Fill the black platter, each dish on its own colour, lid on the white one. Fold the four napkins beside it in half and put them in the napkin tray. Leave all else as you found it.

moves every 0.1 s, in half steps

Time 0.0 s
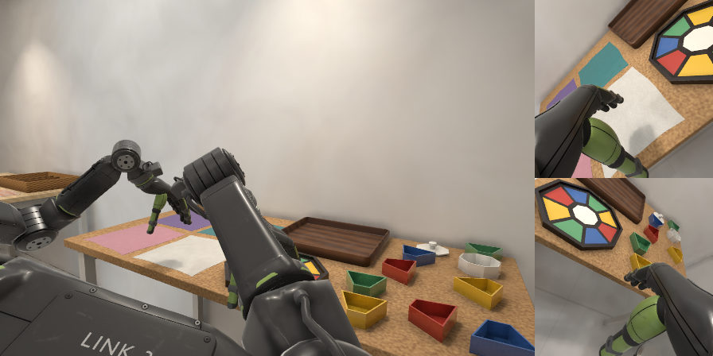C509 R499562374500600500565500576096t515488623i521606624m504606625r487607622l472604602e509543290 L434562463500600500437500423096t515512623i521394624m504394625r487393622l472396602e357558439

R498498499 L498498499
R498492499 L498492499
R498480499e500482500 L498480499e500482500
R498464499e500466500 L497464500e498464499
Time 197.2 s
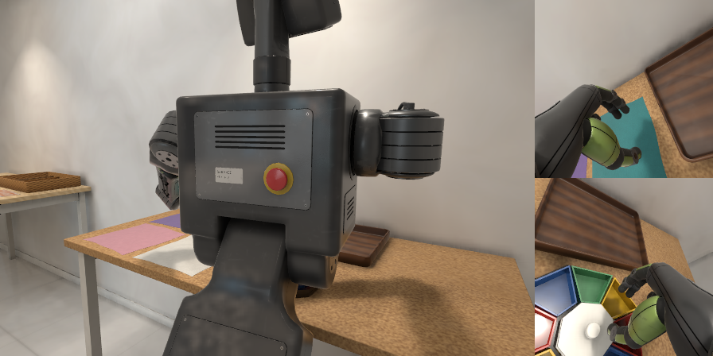C509 R521565459498600501584501554050t515515624i523579625m506579625r491540566l479539560e570501452 L502547524502600499460500408053t515487625i524419626m506419625r490460566l478461560e434542483

R591496519504468502500e607474470 L536534432t500495500i500504500m500503500r500500499l501499499
R587498517503468503500e603452460 L534532433497500497500t500498500i500501500m500501500r499500500
R585496519503468500500e598450451 L533530431497500497500t500494499i500504499m500504499r500500499
R585496519503468500500 L533530431497502497500t500501500i500499500m501499500r500500501
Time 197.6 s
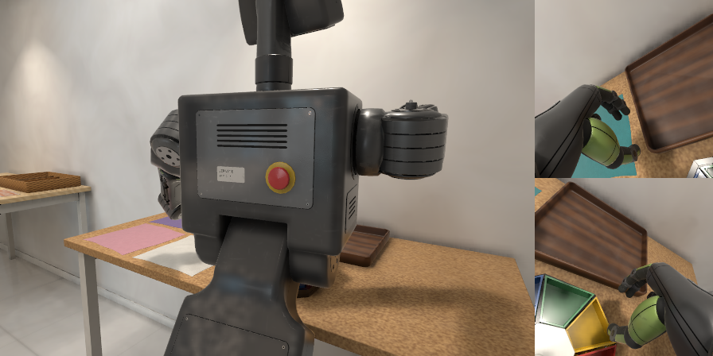C509 R539565464496600502568501573050t515515624i523579625m506579625r491540566l479539560e593494443 L510554510505600498460500408045t515483624i524423625m506423625r490460565l479460559e436549479

R589496520504468502500 L534530433t500502500
R589496520503470503500 L536530434497500497500m500498500
R584496517503470503500 L534528439499500496500
R574496515503474503500 L528526444
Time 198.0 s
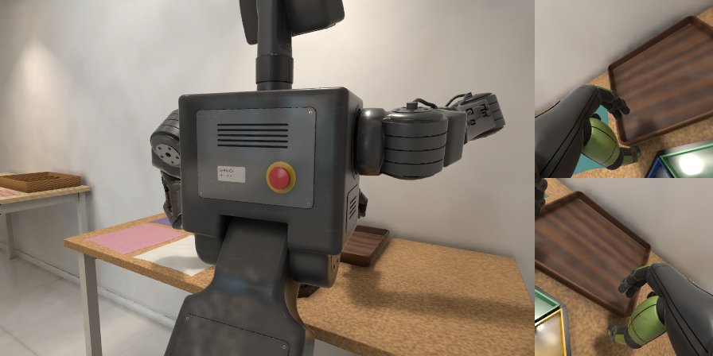C509 R558565468493600503550501587050t515515624i523579625m506579625r491540566l479539560e614489426 L517561497507600497460500409050t515485624i524421626m506421625r490460566l479460559e440555475

R560498511501478502500 L523520453499500498500
R546496510501484502500 L517514464
R529498506500490500500 L510510478499500498500
R511498504502496499500 L504504489
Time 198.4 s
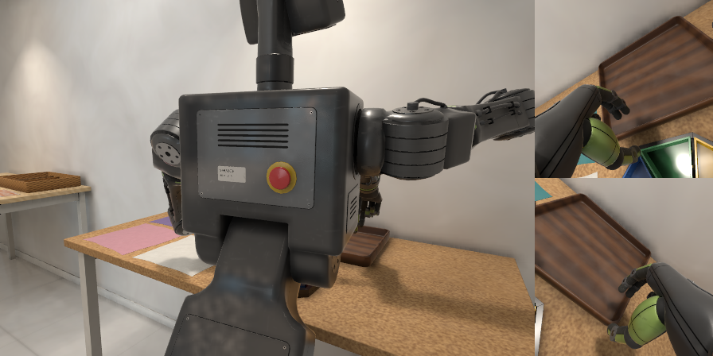C509 R566564470491600503541501591050t515515624i523579625m506579625r491540566l479539560e624489413 L521564490508600497460500408050t515485624i524421626m506421625r490460566l479460559e443559472

hold
R497498500500500500500
hold
hold
hold
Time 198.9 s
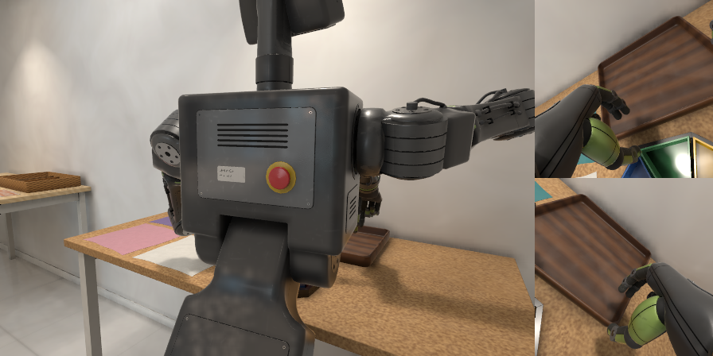C509 R566564470491600503540501591050t515515624i523579625m506579625r491540566l479539560e624489413 L521564490508600496460500408050t515485624i524421626m506421625r490460566l479460559e444559472

hold
L499496498
R496498498
hold
L499498498
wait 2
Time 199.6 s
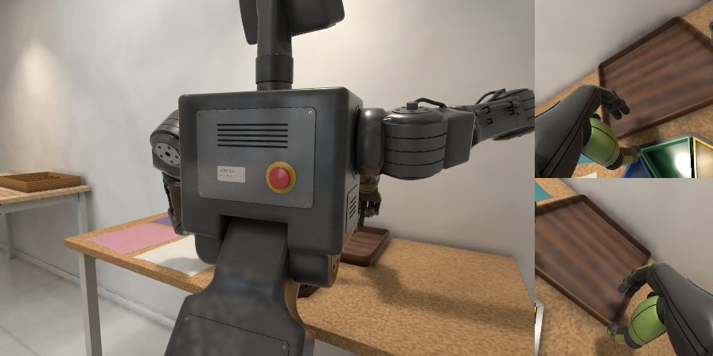C509 R566564470492600503541501591050t515515624i523579625m506579625r491540566l479539560e623489413 L521564490508600496460500408050t515485624i524421626m506421625r490460566l479460559e444559472

B499504499
B496512498
B493522496
R492496499 B491530495
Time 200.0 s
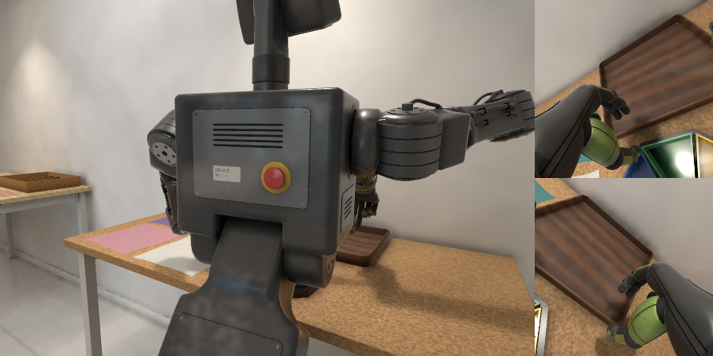C509 R563565470491600503541501591050t515515624i523579625m506579625r491540566l479539560e619489413 L517564490507600496459500409050t515485624i524421626m506421625r490460566l479460559e439559473

B488538494
B486545492
B484551491
B483556490
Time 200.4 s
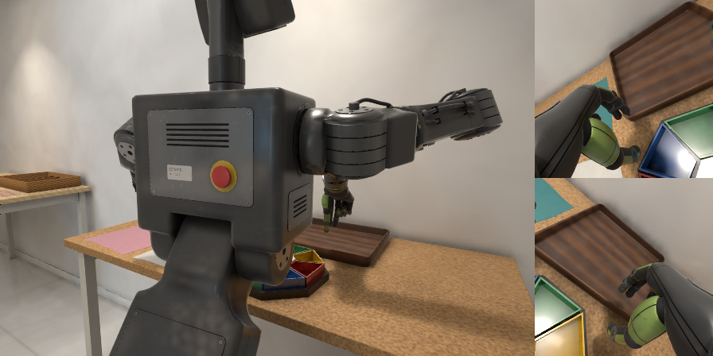C509 R544564471491600503543501590050t515515624i523579625m506579625r491540566l479539560e600489413 L499564493508600496457500410050t515485624i524421626m506421625r490460566l479460559e422559477

B482560489
B481563489
B480566489
B479567488
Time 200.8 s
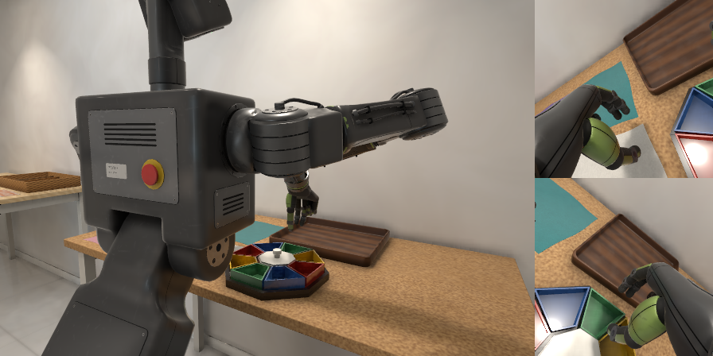C509 R519564474492600503546501589050t515515624i523579625m506579625r491540566l479539560e573489413 L475564496507600496454500411050t515485624i524421626m506421625r490460566l479460559e397559483

B479567488
B480565489
B481562489
B483559489
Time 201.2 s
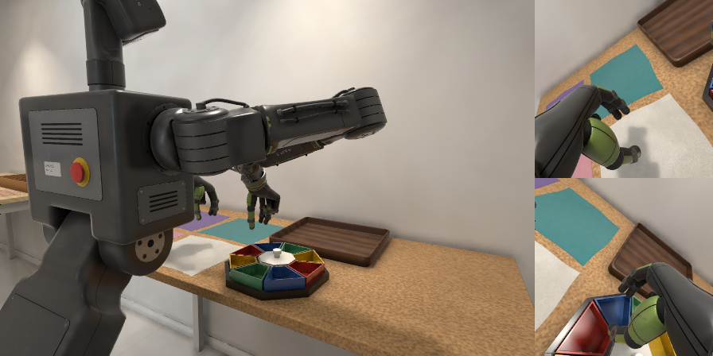C509 R492564477492600504549501587050t515515624i523579625m506579625r491540566l479539560e544489414 L449564501508600496451500413050t515485624i524421626m506421625r490460566l479460559e371559490

B484553491
B486547492
B488540493
B490533494
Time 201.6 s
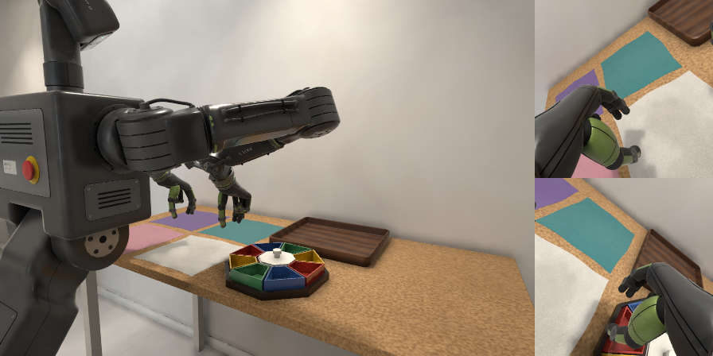C509 R473564480492600504551501586050t515515624i523579625m506579625r491540566l479539560e524489416 L430564505508600495449500414050t515485624i524421626m506421625r490460566l479460559e352559496

B492525495
B495516497
hold
hold
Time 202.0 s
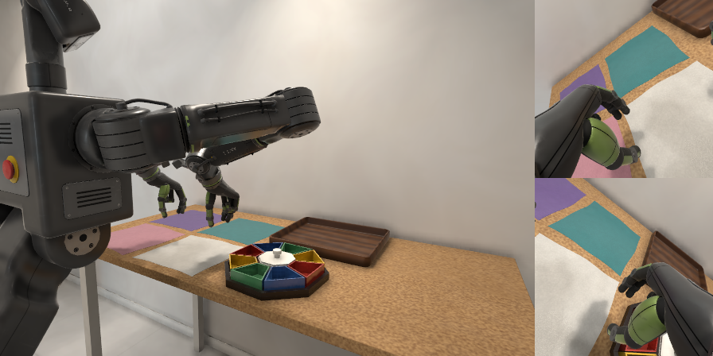C509 R466564481492600504552501585050t515515624i523579625m506579625r491540566l479539560e516489416 L423564507508600495448500415050t515485624i524421626m506421625r490460566l479460559e346559499

hold
hold
hold
hold
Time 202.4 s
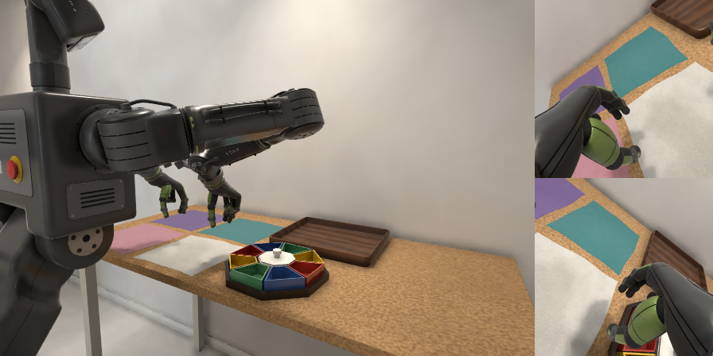C509 R467564481492600504552501585050t515515624i523579625m506579625r491540566l479539560e516489416 L425564506507600495448500415050t515485624i524421626m506421625r490460566l479460559e346559499

hold
hold
hold
E501500
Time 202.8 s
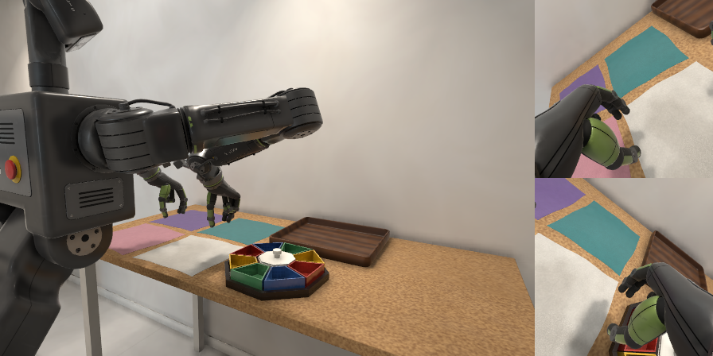C509 R467564481492600504552501585050t515515624i523579625m506579625r491540566l479539560e516489417 L424564507507600495448500415050t515485624i524421626m506421625r490460566l479460559e346559499

E514493
E537481
E560470
E567466
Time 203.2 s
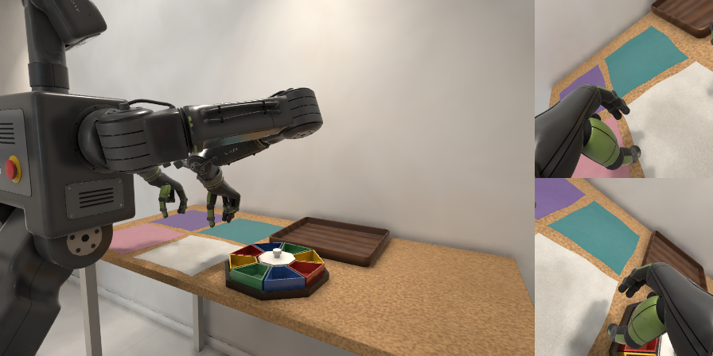C509 R467564481492600504552501585050t515515624i523579625m506579625r491540566l479539560e516489417 L424564507507600495448500415050t515485624i524421626m506421625r490460566l479460559e346559499

E552474
hold
hold
hold
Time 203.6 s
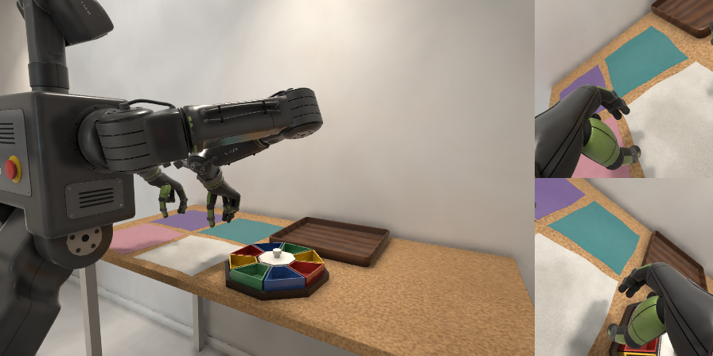C509 R467564481492600504552501585050t515515624i523579625m506579625r491540566l479539560e516489417 L424564507507600495448500415050t515485624i524421626m506421625r490460566l479460559e346559499

hold
hold
hold
R497508499 L496508500
R495520499 L494520501
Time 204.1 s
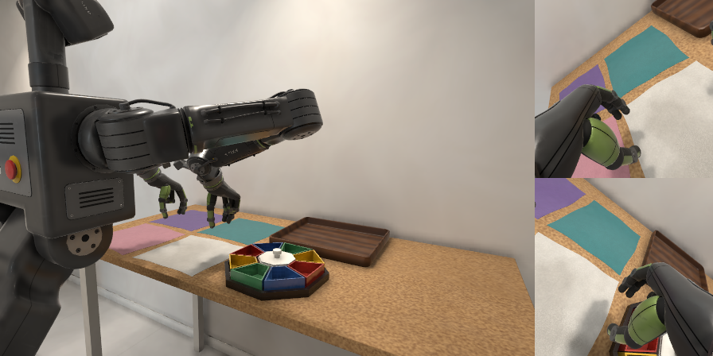C509 R467566481492600504552501585050t515515624i523579625m506579625r491540566l479539560e516489417 L424565507507600495448500415050t515485624i524421626m506421625r490460566l479460559e345559498

R493532500 L490532504
R493540500501500497500 L489538505501500502500
R491546501 L486544504
R494548501 L488548503
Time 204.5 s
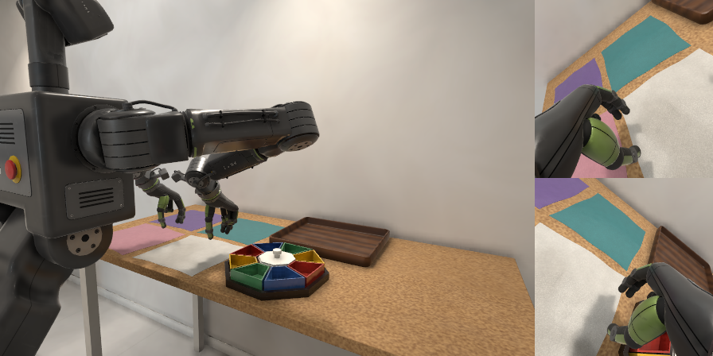C509 R465575481493600504552500585050t515515624i523579625m506579625r491540566l479539560e515495421 L421574508506600496448500415050t515485624i524421626m506421625r490460566l479460559e339561495

R496548500 L489550505
R495548499501500497500 L492548502500502500500
R497544499 L496544500
R497538499 L497538499
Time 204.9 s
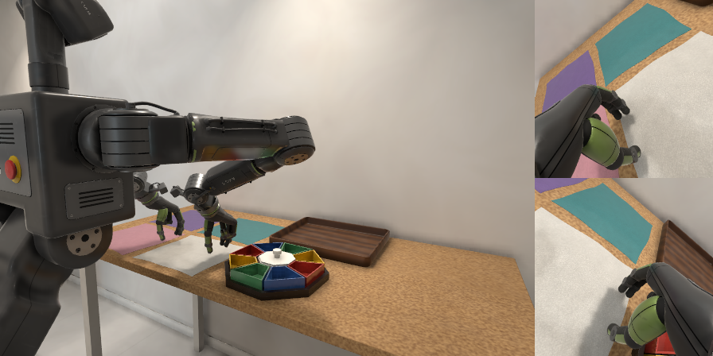C509 R465584481494600504552500585050t515515624i523579625m506579625r491540566l479539560e514503424 L420583509506600496447499415050t515485624i524421626m506421625r490460566l479460559e333563491

R499528498 L499528498
R499522498 L499522498
L499510498
R499502498
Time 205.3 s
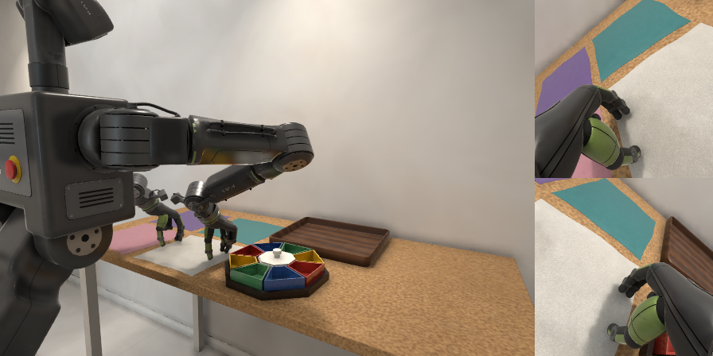C509 R465589481495600504552500585050t515515624i523579625m506579625r491540566l479539560e513507425 L420588509506600496447500415050t515485624i524421626m506421625r490460566l479460559e331564489

L499498498
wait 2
R499500498 L499500498
R499504498 L499504498
R499504498 L501506497
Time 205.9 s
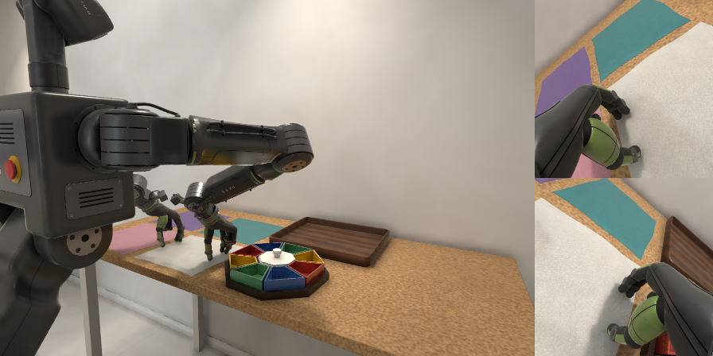C509 R465590481495600504552500585050t515515624i523579625m506579625r491540566l479539560e513507425 L420589509506600496447500415050t515485624i524421626m506421625r490460566l479460559e331564489

R499504498 L501504497
R499504498 L499504498
R499504498 L499506498
R498504501 L499506498
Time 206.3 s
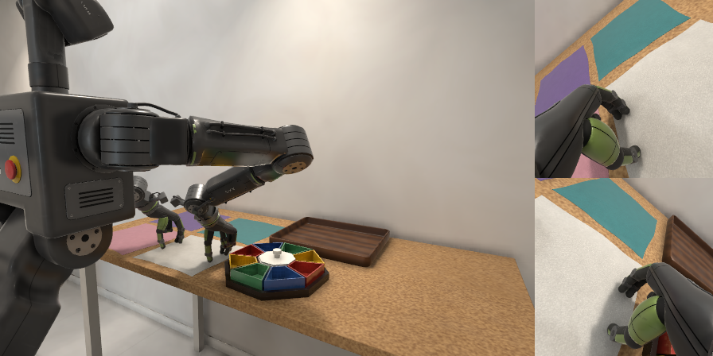C509 R465591481495600504552500585050t515515624i523579625m506579625r491540566l479539560e513508425 L420591509506600496447500415050t515485624i524421626m506421625r490460566l479460559e330564488

R498506501 L501504497
R499506498 L499504498
Rt500500501 L499506498
Lm501500501
R499504498m501501501 Lm501499502
Rt501500500
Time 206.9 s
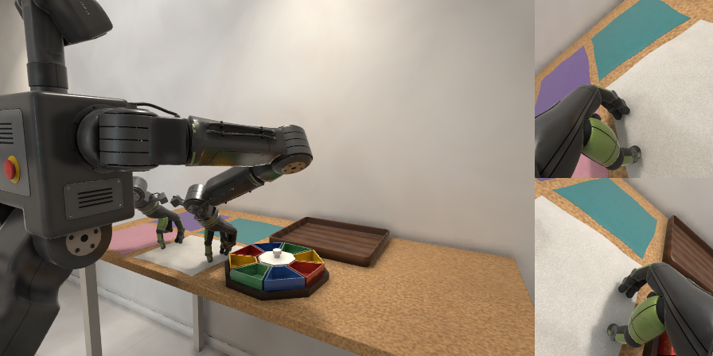C509 R464591482495600504552500585049t514515625i523579625m506579625r491540566l479539560e513508425 L420591509506600496447500415050t515486624i524421626m506422625r490460566l479460559e330564488

hold
hold
Rm500502501 L500506496500500500500
R499504498498500501500 Lm500498502
L500504496500500500500m500497501
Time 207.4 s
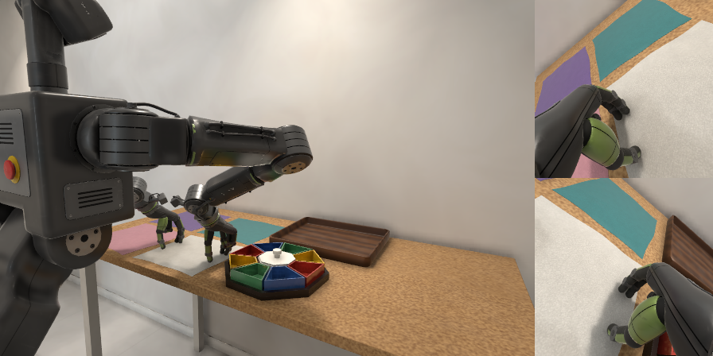C509 R465591482495600504552500585050t515514624i523579625m506579625r491540566l479539560e513508425 L420591509507600498448502415050t515486624i524421626m507422625r490460566l479460559e330564488

Lm500497501
Rm501503501
hold
Lm500497501
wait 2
Rt500504500i500498500m500499500 Lt500497500i500502500m500501500r500500499
Rt500510499i500495499m500496499r500500498l500500498 Lt501491499i499504499m500504499r500500498l500500499
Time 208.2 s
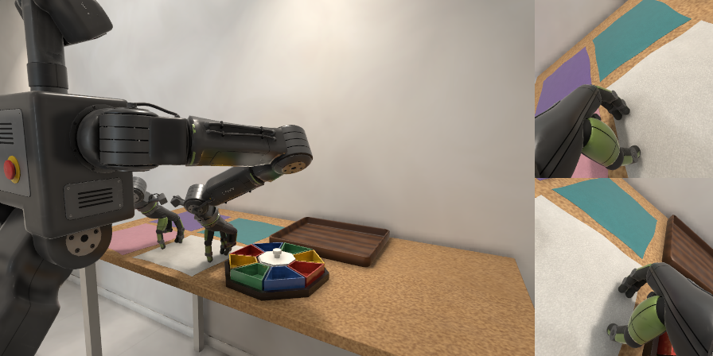C509 R465591482495600504552500585049t515515624i523578625m507579625r491540566l479539560e513508425 L420591509507600498448502415049t515485624i524422626m506421625r490460566l479460559e330565488

Rt501516498i500493499m500493499r500500497 Lt501486498i499507499m500507498r500500497l500500497
R499504498t501516498i500494500m500492499l501500497 Lr500500497
Rt502518497i500493500m499491499r499500497 L500504500t501483497i500507499m500508498r500500497l501500498
R499504498t500508498r499500497l501501497 L501504502t501489499m500505500r500500497l501499498
